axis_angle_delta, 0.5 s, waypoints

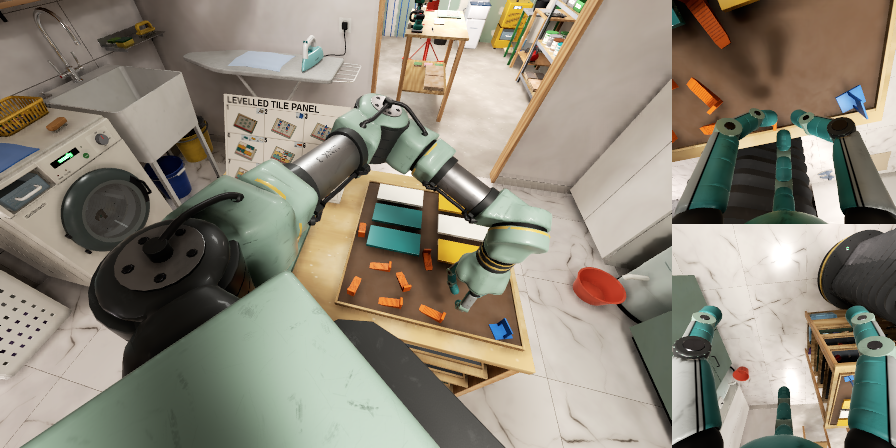R 346 -478 267, 0 0 -100, 0 100 0, 142, tips 0 -82 147, 71 41 147, -71 41 147. L 457 69 84, 0 0 -100, 77 -64 -1, 19, tips 0 18 147, 15 -9 146, -15 -9 147. Base. Head 50 50. Camera 76 56 642, 42 49 -77, 76 -65 0

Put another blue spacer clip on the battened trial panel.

right position: 0.0 0.0 0.0
left position: 3.8 -10.0 -0.4; rotation: -0.12 -0.14 0.98 2.5; gripper: 1.9; thumb: 0.0 0.1 0.0; index: 0.0 0.0 0.0; middle: 0.0 0.0 0.0
base: 0.0 0.0 0.0
head: -0.1 0.0
